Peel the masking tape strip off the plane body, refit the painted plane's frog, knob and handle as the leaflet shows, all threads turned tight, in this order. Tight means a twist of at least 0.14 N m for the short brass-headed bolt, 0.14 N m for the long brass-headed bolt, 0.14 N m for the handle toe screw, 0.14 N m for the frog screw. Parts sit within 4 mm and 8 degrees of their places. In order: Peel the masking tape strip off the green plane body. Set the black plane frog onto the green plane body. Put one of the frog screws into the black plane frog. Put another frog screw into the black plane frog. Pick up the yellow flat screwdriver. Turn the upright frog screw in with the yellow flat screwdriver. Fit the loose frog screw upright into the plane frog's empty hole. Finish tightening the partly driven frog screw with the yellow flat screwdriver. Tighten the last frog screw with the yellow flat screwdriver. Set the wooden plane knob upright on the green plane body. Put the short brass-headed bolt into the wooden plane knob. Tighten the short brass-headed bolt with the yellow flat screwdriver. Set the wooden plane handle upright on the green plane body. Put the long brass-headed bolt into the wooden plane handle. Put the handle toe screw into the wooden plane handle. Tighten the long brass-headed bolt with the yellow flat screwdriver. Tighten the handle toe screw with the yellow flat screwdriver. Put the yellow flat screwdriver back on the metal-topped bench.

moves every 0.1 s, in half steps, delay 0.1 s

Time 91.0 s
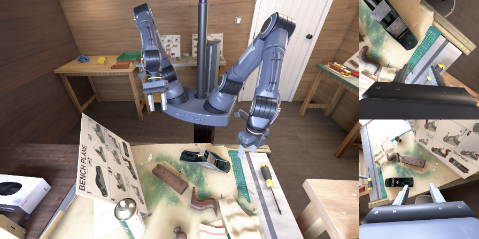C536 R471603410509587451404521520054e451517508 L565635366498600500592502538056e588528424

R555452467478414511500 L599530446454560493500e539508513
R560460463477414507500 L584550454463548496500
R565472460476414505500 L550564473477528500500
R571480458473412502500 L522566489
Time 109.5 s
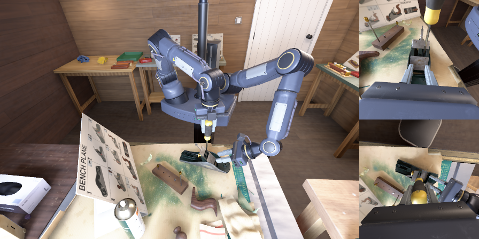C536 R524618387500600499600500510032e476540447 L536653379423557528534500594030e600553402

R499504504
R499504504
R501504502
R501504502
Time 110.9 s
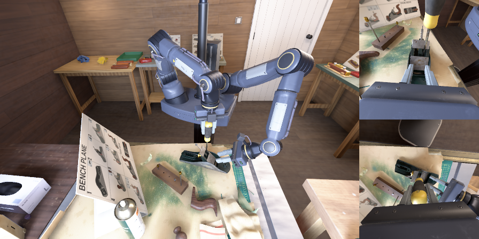C536 R524620387500600499600500510032e476540447 L536653379423557528534500594030e600553402

R499500504500588500500
R499500502500612500500
R499500502500616500500
R499500502502618499500
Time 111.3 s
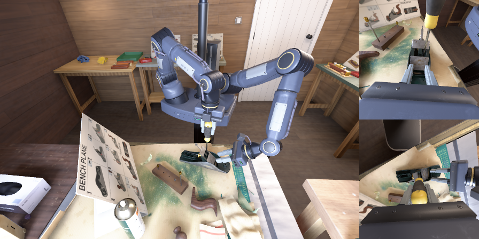C536 R524620387499600499587500450032e479538449 L536653379423557528534500594030e600553402

R499500502500616500500
R499502502501618502500
R497502505500618500500
R497502505500614500500e535496513
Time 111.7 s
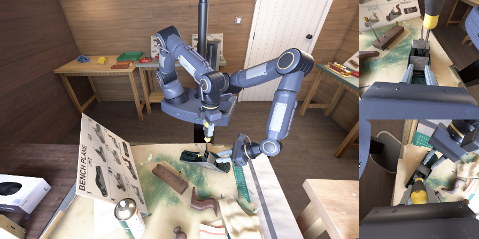C536 R524620387499600500521500402032e485537451 L536653379423557528534500594030e600553402

R497502505500616500500
R497502505502618501500
R497502505502618501500
R497502505502616501500
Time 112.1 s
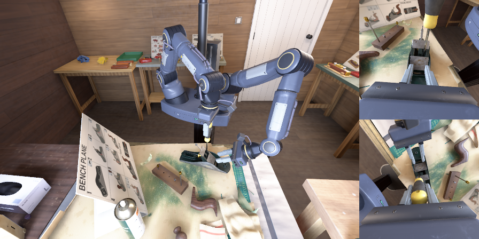C536 R524620387500600500442500418032e491536454 L536653379423557528534500594030e600553402

R498502507502616501500
R498502507502616501500
R498502507502616499500
R500502506502618499500e539506511
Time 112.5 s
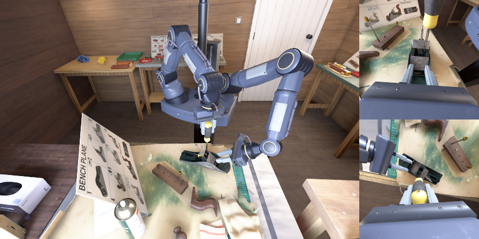C536 R524620387500600501401500488032e497536456 L536653379423557528534500594030e600553402

R500502506502616501500
R502502506502616501500
R500502506502616499500
R500502506502618499500
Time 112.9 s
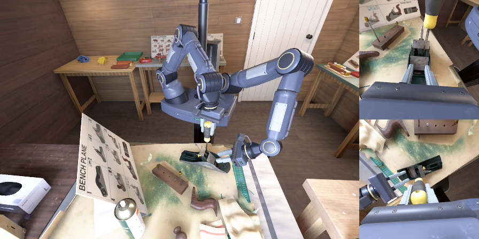C536 R524620387501600500424500565032e504536459 L536653379423557528534500594030e600553402

R500502506502618499500
R501502504502616499500
R501502504502618499500e540520507
R501502504502616499500
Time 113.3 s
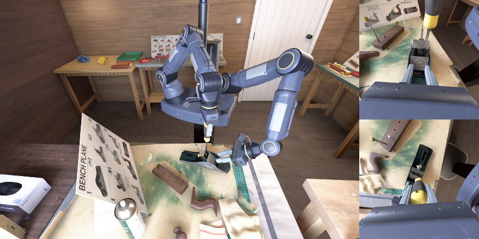C536 R524620387501600499497501600032e510538462 L536653379423557528534500594030e600553402

R501502504500610500500
R501502504500572500500
hold
hold
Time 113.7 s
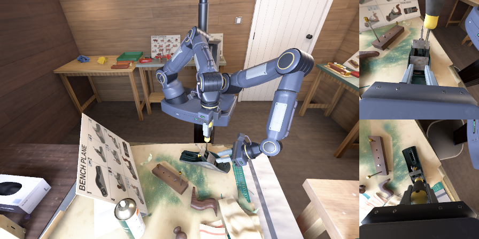C536 R524620387501600499556501583032e517541464 L536653379423557528534500594030e600553402

hold
R499498504
R499494504502492499500
R499494504502454499500
R497494503500410500500
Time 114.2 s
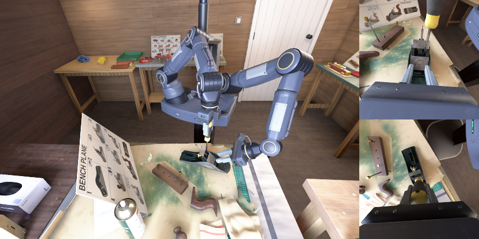C536 R524620388501600500553500585032e517541464 L536653379423557528534500594030e600553402

R497496503499388498500
R499498502499384498500e471488488
R499498502500386500500
R499498502500384500500
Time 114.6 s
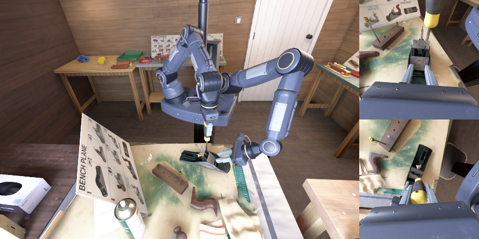C536 R524620388501600501477500597032e511538462 L536653379423557528534500594030e600553402

R499498502500386500500
R497498503499384498500
R499498502499384498500
R499498502500382500500
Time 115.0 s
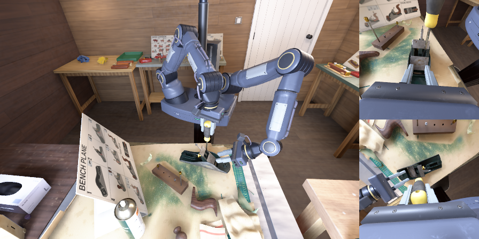C536 R524620388501600501413500549032e504536459 L536653379423557528534500594030e600553402

R499498502500384500500
R499498502500382500500e474502489
R499498502500384500500
R501498502500382500500
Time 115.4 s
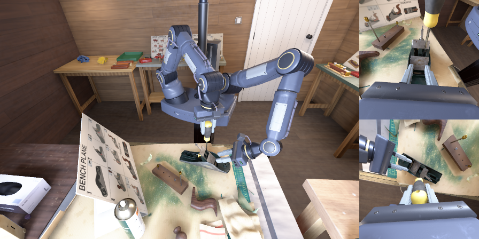C536 R523620387500600501405500468032e497536456 L536653379423557528534500594030e600553402

R498498501499384498500
R499498502499384498500
R501498502498386501500
R501498504498386501500
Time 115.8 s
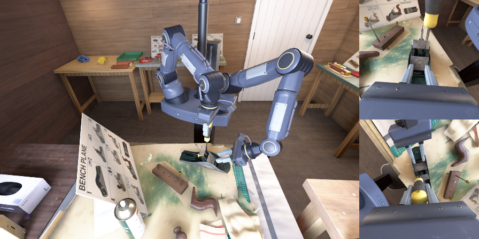C536 R524620387499600501460501408032e491536454 L536653379423557528534500594030e600553402

R501498502500384500500
R499498502500384500500e478506488
R499498502500382500500
R501498504500384500500
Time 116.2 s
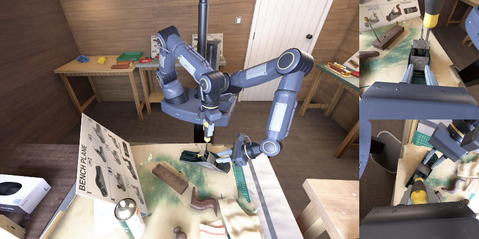C536 R524620387499600500540500408032e485537451 L536653379423557528534500594030e600553402

R501498504500382500500
R501498504499384498500
R499498504499382498500
R499498504500392500500
